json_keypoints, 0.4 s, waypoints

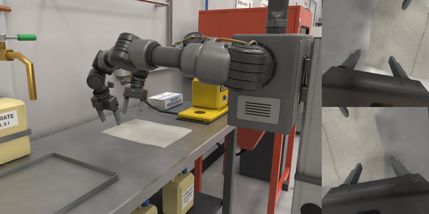R 695 -76 49, -1 34 -94, 100 0 -1, 81. L 695 75 48, -1 -35 -94, -100 0 1, 82. Camera -139 979 405, 52 -82 -24, -85 -53 0
{"right": {"points": [695.9, -116.6, 161.9, 644.8, -75.8, 49.4, 745.3, -75.5, 48.8]}, "left": {"points": [695.6, 116.7, 160.8, 644.0, 75.2, 48.6, 745.6, 75.0, 47.9]}}

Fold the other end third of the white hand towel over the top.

{"right": {"points": [698.6, -118.8, 128.7, 647.1, -77.7, 16.5, 747.6, -77.7, 15.4]}, "left": {"points": [696.6, 111.2, 128.8, 644.6, 70.1, 16.6, 746.2, 70.2, 15.5]}}
